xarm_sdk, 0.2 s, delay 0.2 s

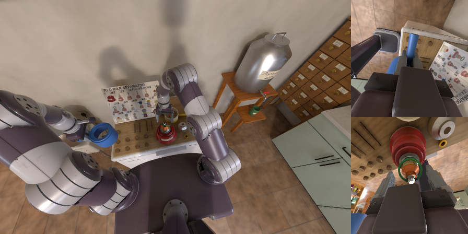R 427 -32 201, -27 7 -96, -27 -96 1, 87. L 351 390 289, 1 0 -100, 100 1 1, 18. Base. Camera 10 -13 888, 52 -12 -84, -22 -98 0
right.set_servo_cartesian([426.8, -31.6, 200.7, 179.5, 16.3, -16.1])
right.set_gripper_position(786)
left.set_servo_cartesian([350.5, 389.8, 288.6, 179.7, -0.1, 90.3])
left.set_gripper_position(163)
base.move(0.0, 0.0, 0.0)

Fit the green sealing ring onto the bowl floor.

right.set_servo_cartesian([425.7, -32.2, 172.6, 179.8, 21.0, -17.2])
left.set_servo_cartesian([350.7, 389.7, 288.9, 179.7, 0.0, 90.3])
left.set_gripper_position(0)
base.move(0.0, -0.1, 0.0)
